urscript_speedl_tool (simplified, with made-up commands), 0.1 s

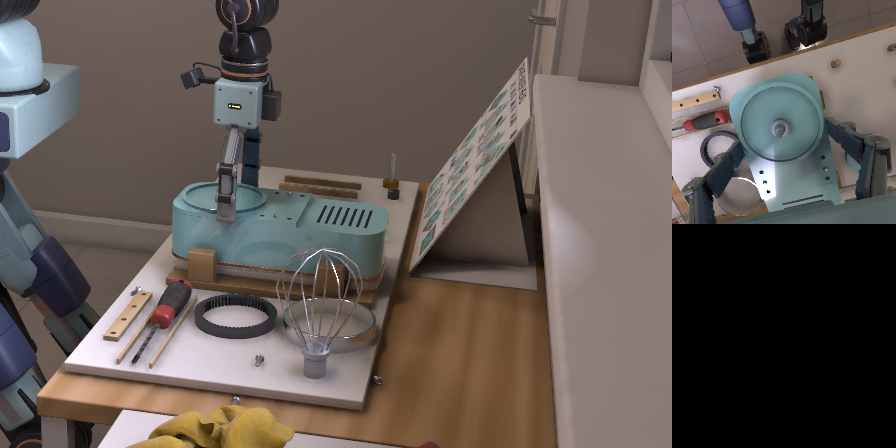R -107 525 1453, -1 100 1, 15 -1 99, 127. Base. Camera 1366, 2 35 93, 100 -6 0

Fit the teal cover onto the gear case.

speedl(in_tool([0.000, 0.000, 0.000, 0.00, 0.00, 0.00]), a=5)
rq_move(0)
set_base([0.000, 0.000, 0.00])
